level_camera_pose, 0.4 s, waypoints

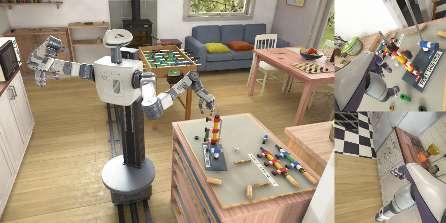R -673 577 1351, 0 100 0, -33 0 -94, 96, tips 15 -12 123, 21 106 124, 4 106 125, -13 107 122, -28 104 102. L 242 714 1253, 8 99 -13, -82 14 55, 23, tips 15 -21 124, 15 -73 125, 6 -44 74, -10 -41 66, -21 -39 60. Base. Camera 932, 1 49 87, 100 -2 0
R332644588500600500467500406096t500500500i500500500m500500500r500500500l500500500 L561678563508599487418514555023t500500500i500500500m500500500r500500500l500500500 B500500500

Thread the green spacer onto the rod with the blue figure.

L568713576487590459405501531023
